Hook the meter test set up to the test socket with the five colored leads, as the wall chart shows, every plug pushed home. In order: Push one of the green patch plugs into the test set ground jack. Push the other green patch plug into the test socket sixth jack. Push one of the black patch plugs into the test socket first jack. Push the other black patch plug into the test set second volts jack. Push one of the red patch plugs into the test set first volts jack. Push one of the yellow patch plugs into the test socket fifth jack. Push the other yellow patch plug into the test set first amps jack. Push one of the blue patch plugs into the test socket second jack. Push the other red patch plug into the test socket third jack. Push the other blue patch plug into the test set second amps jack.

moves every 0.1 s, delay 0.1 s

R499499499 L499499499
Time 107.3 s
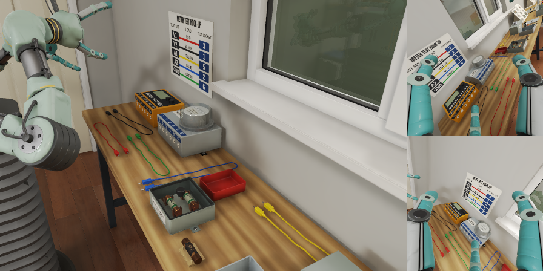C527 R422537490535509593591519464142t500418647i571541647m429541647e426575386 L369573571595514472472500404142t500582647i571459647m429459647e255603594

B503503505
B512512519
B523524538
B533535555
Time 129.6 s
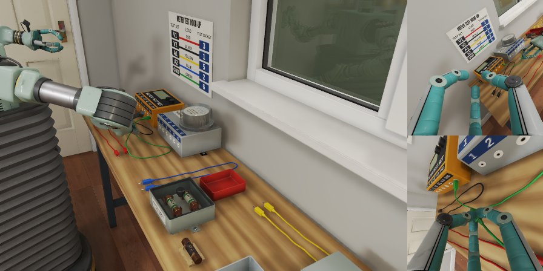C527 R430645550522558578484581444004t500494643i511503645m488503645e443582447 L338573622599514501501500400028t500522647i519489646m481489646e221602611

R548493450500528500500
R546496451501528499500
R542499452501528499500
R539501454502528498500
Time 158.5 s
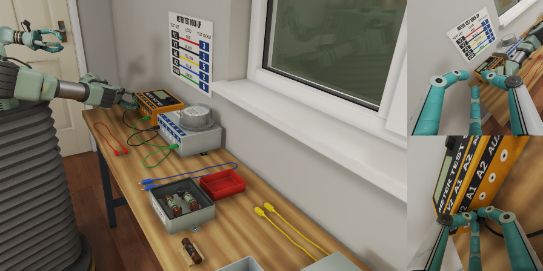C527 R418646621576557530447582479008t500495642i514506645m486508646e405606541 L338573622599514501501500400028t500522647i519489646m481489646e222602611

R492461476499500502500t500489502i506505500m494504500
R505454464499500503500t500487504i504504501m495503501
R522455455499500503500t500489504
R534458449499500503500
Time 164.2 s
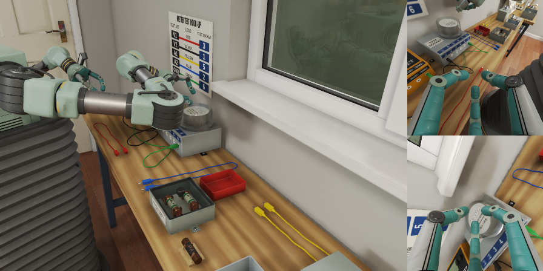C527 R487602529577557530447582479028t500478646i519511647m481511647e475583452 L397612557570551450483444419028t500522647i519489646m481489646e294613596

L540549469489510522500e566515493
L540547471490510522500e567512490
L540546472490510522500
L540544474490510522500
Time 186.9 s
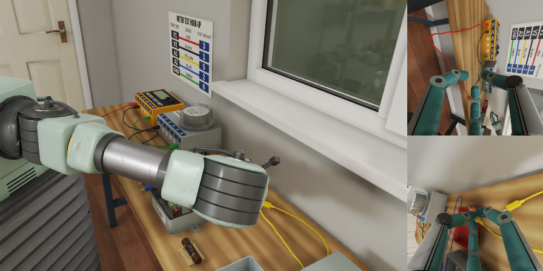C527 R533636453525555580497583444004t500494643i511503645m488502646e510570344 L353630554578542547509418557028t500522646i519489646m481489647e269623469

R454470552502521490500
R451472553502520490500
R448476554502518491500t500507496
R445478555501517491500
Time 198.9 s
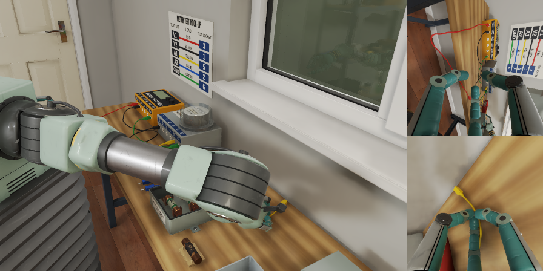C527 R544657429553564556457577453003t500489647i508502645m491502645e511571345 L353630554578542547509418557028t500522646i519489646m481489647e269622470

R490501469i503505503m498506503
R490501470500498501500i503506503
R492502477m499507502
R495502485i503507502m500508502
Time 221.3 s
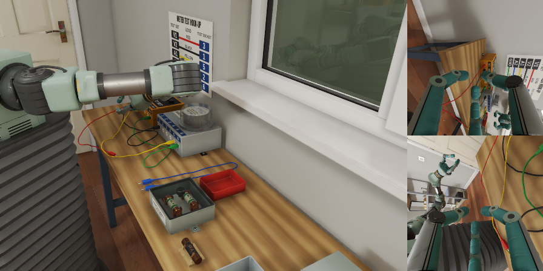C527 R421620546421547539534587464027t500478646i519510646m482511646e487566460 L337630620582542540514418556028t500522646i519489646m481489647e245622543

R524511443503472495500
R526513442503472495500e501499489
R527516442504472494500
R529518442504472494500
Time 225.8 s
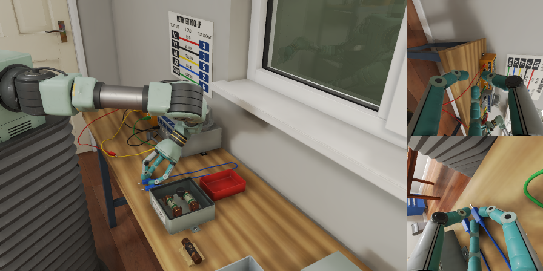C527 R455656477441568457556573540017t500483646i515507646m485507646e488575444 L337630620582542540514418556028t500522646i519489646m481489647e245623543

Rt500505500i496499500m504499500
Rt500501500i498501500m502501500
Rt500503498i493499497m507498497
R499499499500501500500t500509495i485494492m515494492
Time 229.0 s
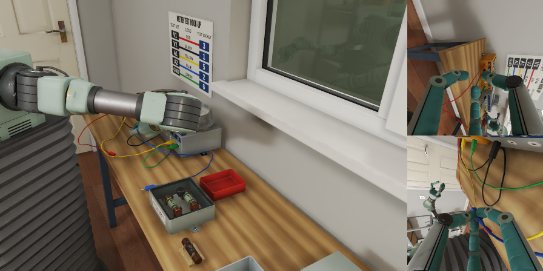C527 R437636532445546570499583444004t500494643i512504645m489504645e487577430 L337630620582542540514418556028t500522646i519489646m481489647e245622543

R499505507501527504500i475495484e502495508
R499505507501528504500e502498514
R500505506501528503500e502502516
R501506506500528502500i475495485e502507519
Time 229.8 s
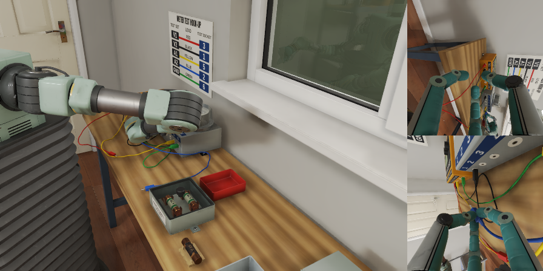C527 R439640537488544589464582455004t500494643i512504645m489504645e487580439 L337630620582542540514418556028t500522646i519489646m481489647e245622543

R502506507499528501500
R503506508499528501500
R503506509499528501500
R503505510499528502500
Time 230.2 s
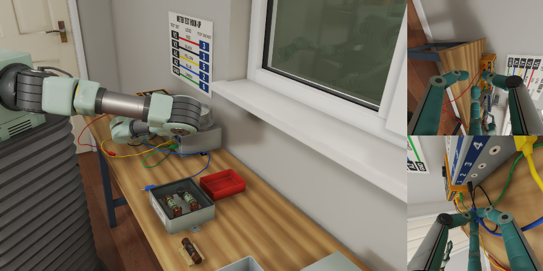C527 R441642539512545588452580466004t500494643i512504645m489504645e486588450 L337630620582542540514418556028t500522646i519489646m481489647e245622543

R503505511499528502500t500503498i474495484
R504504513498529502500t500510494i478490486m521490486e481537548
R504504514498529502500e478537547
R505504516498528502500m521490487
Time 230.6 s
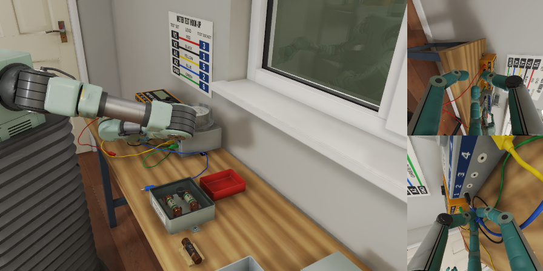C527 R442644543535548581441578479004t500494643i512503645m489504645e481599464 L337630620582542540514418556028t500522646i519489646m481489647e245622543

R506505517498528502500
R508505517499528502500
R509506516499525502500
R509505513500521502500
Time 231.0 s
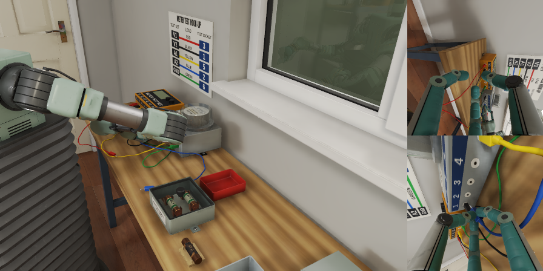C527 R445646547553550569436577493004t500494643i512503645m489504645e476607472 L337630620582542540514418556028t500522646i519489646m481489647e245622543

R507504509500514501500
hold
hold
hold
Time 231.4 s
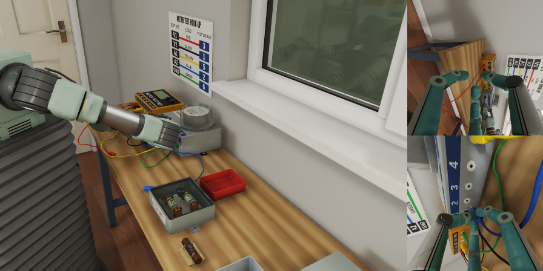C527 R447648550562551560435576503004t500494643i512503645m489504645e469615477 L337630620582542540514418556028t500522646i519489646m481489647e245622543

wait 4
R501499499
hold
hold
R501498498
hold
hold
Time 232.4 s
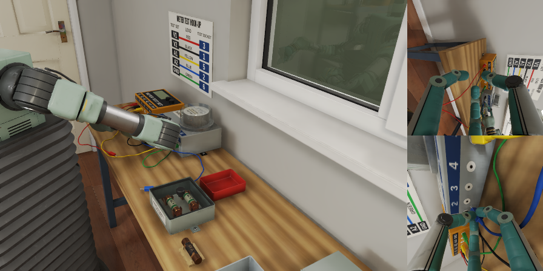C527 R447648550562550560435576503004t500494643i512503645m489504645e469615477 L337630620582542540514418556028t500522646i519489646m481489647e245622543

hold
R504498500500499501500t500510494m522490486
R508497501499498502500t500511494i476491485m523490485
R511497503
R511497504
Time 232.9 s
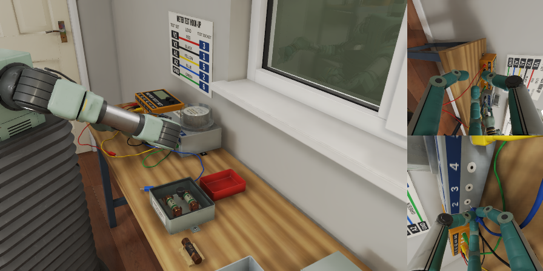C527 R448647550562551560435576503004t500494643i512503645m489504645e470613477 L337630620582542540514418556028t500522646i519489646m481489647e245622543

R508499504500499501500
R505500505
R504500503
R505499502
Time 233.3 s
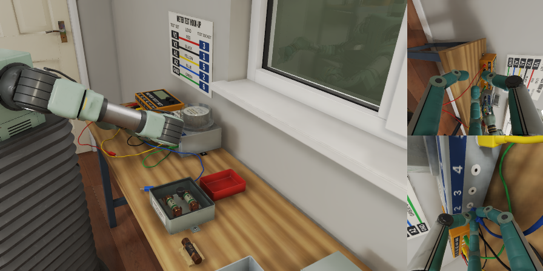C527 R451647552560552561434575501004t500495643i512503646m489504645e473610476 L337630620582542540514418556028t500522646i519489646m481489647e245622543

hold
hold
hold
hold
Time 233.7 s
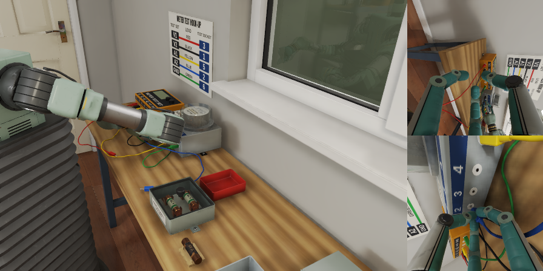C527 R452647552560552561433575501003t500495643i512503646m489504645e473609476 L337630620582542540514418556028t500522646i519489646m481489647e245622543

R504498500t500513491i472488480m526487481
R506498501t500515490i470487478m528485478
R508498502i469487477m529485478
R509498503t500515490m529485477
R509498503
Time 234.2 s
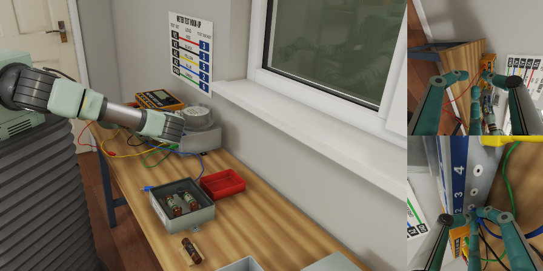C527 R453647553560552561433575501003t500496642i512503645m490504645e474608475 L337630620582542540514418556028t500522646i519489646m481489647e245622543

R510498503
R511498504
R512499504
R511499504
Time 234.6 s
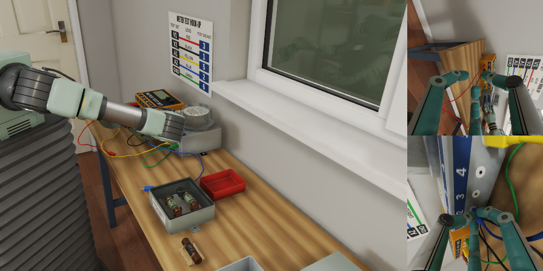C527 R454647553559553561433574501002t500497642i512504646m489504645e474607475 L336630620582541540514418556028t500522646i519489646m481489647e245622543

hold
Rt500513492i469485476m530486477
hold
hold
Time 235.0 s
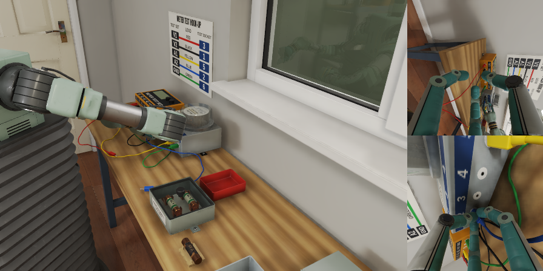C527 R455647554559553561433574500001t500497641i512504646m490504645e475607475 L336630620582541540514418556028t500522646i519489646m481489647e245622543

R503499500t500506496i483491490m517492490e500497504
R499499498t500499500i499500500m500499500
R498499498t500498500i501501500m499500500
R497497497500501500500t500497500i502501500m498501500
R491487493498501500500t500496500i502502499m498502499
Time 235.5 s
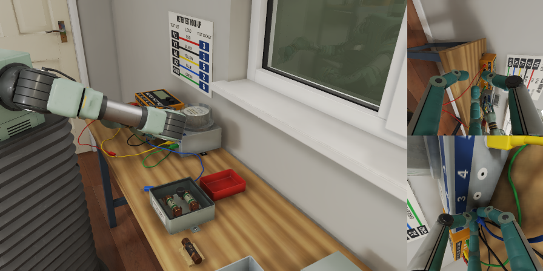C527 R455647554560552561434575501005t500496642i513505646m487504646e475606476 L337630620582542540514418556028t500522646i519489646m481489647e245622543

R484476489497502500500t500489502i506505500m494505500
R478470489495502499500t500487503i506505500m493506500
R476470492494503499500t500489504i504505501m495505501
R476472496494503500500t500493503i501502501e482510526
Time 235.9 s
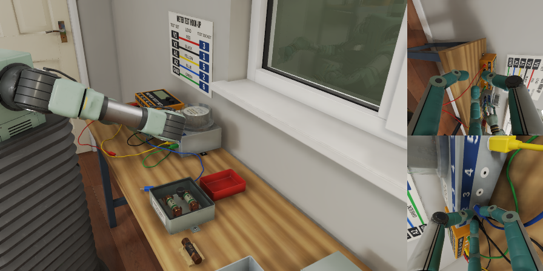C527 R451642551561554559433575500020t500485644i518509646m482508645e473608477 L337630620582542540514418556028t500522646i519489646m481489647e245622543

R475474500494502500500e489483538
R473476502494502500500t500498501e494446555
R473479504494503499500e492419567
R473482504494505499500t500499500
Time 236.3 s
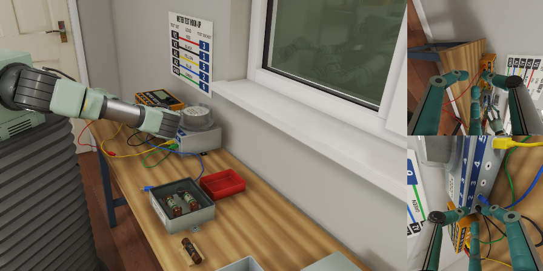C527 R443635551562558553433574497028t500478647i520511647m480511646e469600492 L337630620582542540514418556028t500522646i519489646m481489647e245622543

R474484503493507498500
R470486502493508498500
R460490501492512498500e439423567 Le501500501
R451495498491517497500e418423569
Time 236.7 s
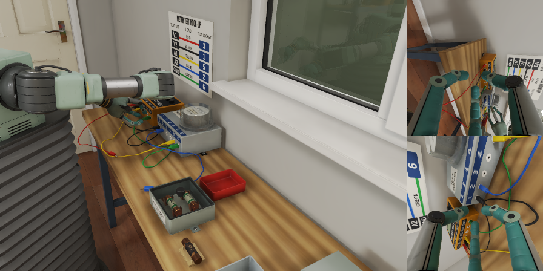C527 R434630553566560546434575495029t500478647i519511647m480511646e459576512 L337630620582542540514418556028t500522646i519489646m481489647e245622543

R447501492491521496500e401431565
R448507484491524496500
R453512474492525496500
R459517465492525497500
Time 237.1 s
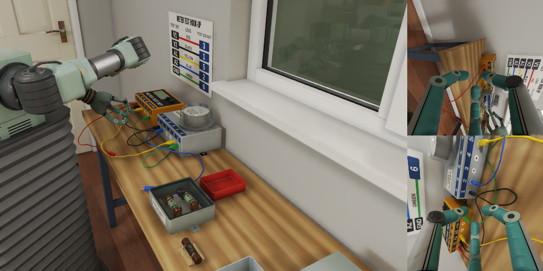C527 R419631550575560526437578501029t500478647i519511647m480511646e431558529 L336630620582542540514418556028t500522646i519489646m481489647e245622543

R465521456492524497500
R470523449492524498500e456515513
R475525443492523499500e469524509
R481526441492523500500
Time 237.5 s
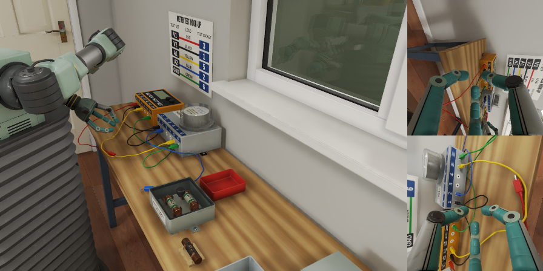C527 R409638537581559502441580510029t500478647i519511647m480511646e415559534 L337630620582542540514418556028t500522646i519489646m481489647e245622543

R488525447492520500500
R495522456493517501500
R498515471
hold
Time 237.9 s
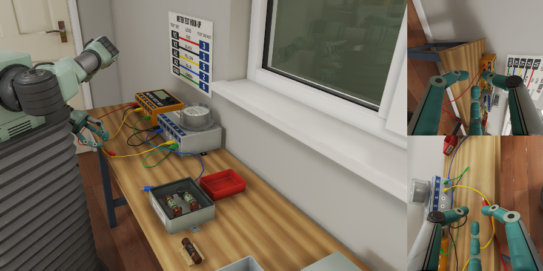C527 R405645522579558482444581516029t500478647i519511647m480511646e413566535 L337630620582542540514418556028t500522646i519489646m481489647e245623544

R500503493499503500500
hold
hold
hold
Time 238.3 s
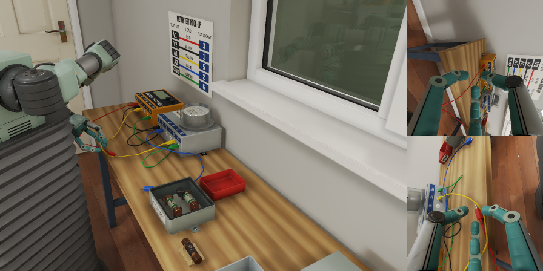C527 R405647519578558478444581516029t500478647i519511647m480511646e413567535 L337630620582542540514418556028t500522646i519489646m481489647e245623544

R509500504500499501500
R517502509500497501500
R521504511
R520507509
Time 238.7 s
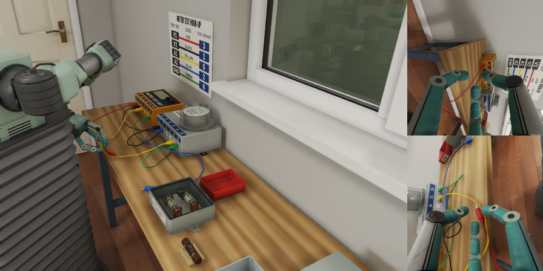C527 R407647520578559478443581516029t500478647i519511647m480511646e416568535 L336630620582542540514418556028t500522646i519489646m481489647e245623544

R514510505e516514496
R509513501e511518497
R504514498e507518498
R503513498e503513499
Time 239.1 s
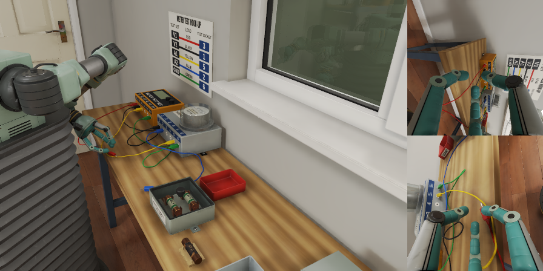C527 R412650523578559479443581515029t500478647i519511647m480511646e420572534 L337630620582542540514418556028t500522646i519489646m481489647e245622543

R504509502e502509499
R506506507e506508498
R507504509e506506498
R508504509
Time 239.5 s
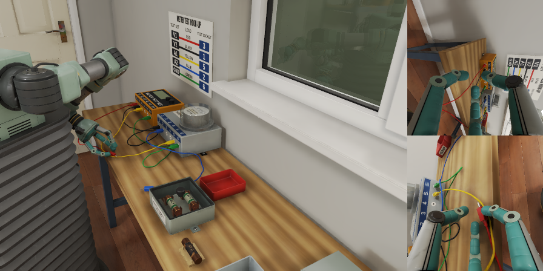C527 R413653524578559479443581515029t500478647i519511647m480511646e421574533 L337630620582542540514418556028t500522646i519489646m481489647e245622543

R507504508
R506504507
R504503504
hold
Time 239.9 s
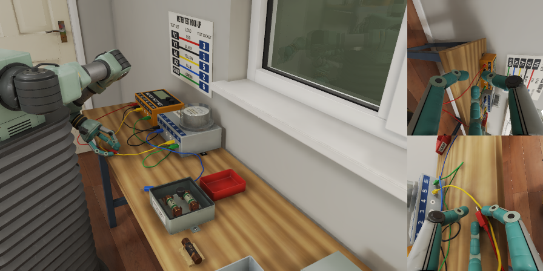C527 R414655526578559479443581515029t500478647i519511647m480511646e422575533 L337630620582542540514418556028t500522646i519489646m481489647e245622543

Ri500502500
Rm499502501
Ri500503500
Rm498503502
R501499499i499504500
R500495499
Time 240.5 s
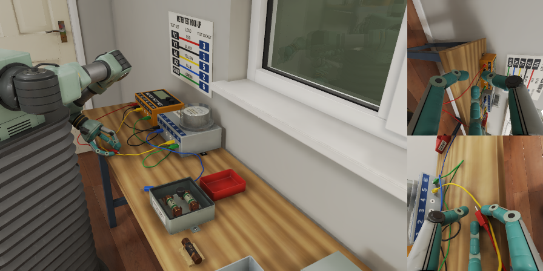C527 R415655527578559479443581515028t500478647i520509646m482510646e422575533 L337630620582542540514418556028t500522646i519489646m481489647e245622543

R498490500i499504501m497504502
R494489500500499500500i499504501
R491491500500498500500i500501500m499501500
Ri500498500m501499499
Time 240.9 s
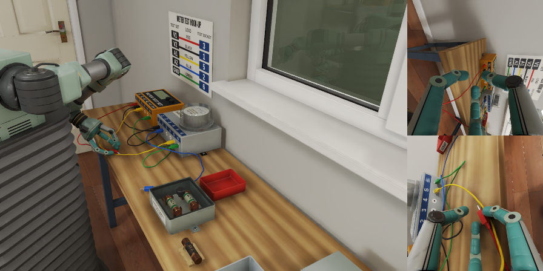C527 R414653527578559480443581515031t500478647i519514647m479513648e422574533 L337630620582542540514418556028t500522646i519489646m481489647e245622543

hold
hold
R500498499
Rm500499500
hold
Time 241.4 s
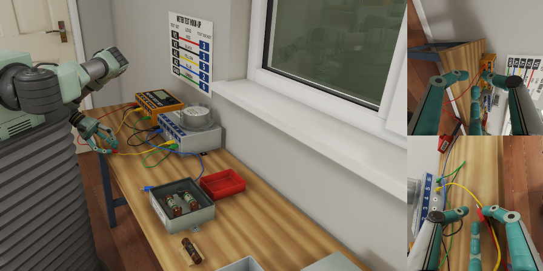C527 R413652527579559481443581514029t500478647i519512647m480512647e420573534 L337630620582542540514418556028t500522646i519489646m481489647e245622543

R503498498
R517494497
R533490496e533493490
R544493498e545496485
R545499501
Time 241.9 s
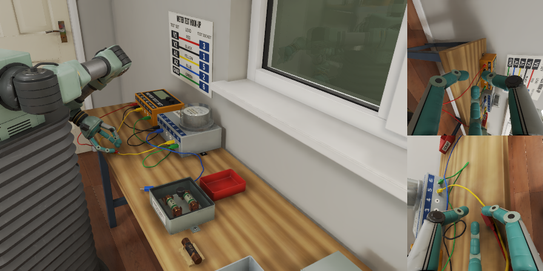C527 R417651527579559481443581514029t500478647i519512647m480511647e423571533 L336630620582542540514418556028t500522646i519489646m481489647e245622543

R533508502
R518513500
R502513494
R490509488
